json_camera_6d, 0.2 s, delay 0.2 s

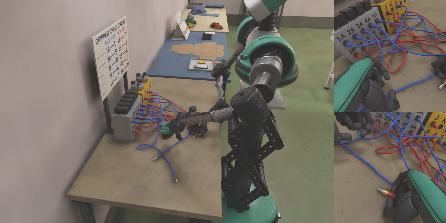R 154 135 1342, -15 96 25, -90 -24 36, 3, tips 18 35 106, 18 64 107, 6 43 74, -10 40 66, -21 39 60. L 35 126 1235, 24 67 71, 72 36 -59, 13, tips 18 -28 106, 17 -67 108, 6 -43 74, -10 -40 66, -22 -39 60. Base. Camera 818, 0 -85 -53
{"right": {"position": [0.154, 0.135, 1.342], "rotation": [-0.407, 0.171, -0.897, -0.901, -0.236, 0.364], "gripper": 0.003, "thumb": [0.018, 0.035, 0.106], "index": [0.018, 0.064, 0.107], "middle": [0.006, 0.043, 0.074], "ring": [-0.010, 0.040, 0.066], "little": [-0.021, 0.039, 0.060]}, "left": {"position": [0.035, 0.126, 1.235], "rotation": [0.648, -0.651, 0.395, 0.723, 0.362, -0.588], "gripper": 0.013, "thumb": [0.018, -0.028, 0.106], "index": [0.017, -0.067, 0.108], "middle": [0.006, -0.043, 0.074], "ring": [-0.010, -0.040, 0.066], "little": [-0.022, -0.039, 0.060]}, "base": [0.000, 0.000, 0.000]}

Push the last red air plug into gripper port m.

{"right": {"position": [0.156, 0.133, 1.344], "rotation": [-0.414, 0.171, -0.894, -0.899, -0.231, 0.372], "gripper": 0.002, "thumb": [0.018, 0.037, 0.106], "index": [0.017, 0.064, 0.108], "middle": [0.007, 0.044, 0.075], "ring": [-0.010, 0.040, 0.067], "little": [-0.021, 0.039, 0.059]}, "left": {"position": [0.035, 0.126, 1.235], "rotation": [0.648, -0.651, 0.396, 0.723, 0.362, -0.589], "gripper": 0.013, "thumb": [0.018, -0.028, 0.106], "index": [0.017, -0.067, 0.108], "middle": [0.006, -0.043, 0.075], "ring": [-0.010, -0.040, 0.066], "little": [-0.021, -0.039, 0.060]}, "base": [0.000, 0.000, 0.000]}
